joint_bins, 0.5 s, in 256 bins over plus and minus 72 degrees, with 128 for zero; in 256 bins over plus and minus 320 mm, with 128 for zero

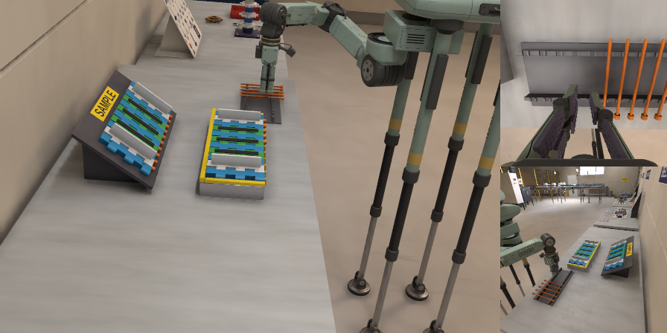R joints 72 102 -72 124 -70 97 -124, 597 -49 85, 0 1 -100, -1 -100 -1, 18. Torso joints 619. Base. Camera 717 1834 769, -4 -88 -47, -100 1 7

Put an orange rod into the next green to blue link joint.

136 123 124 128 122 128 118 38 128 128 128 128
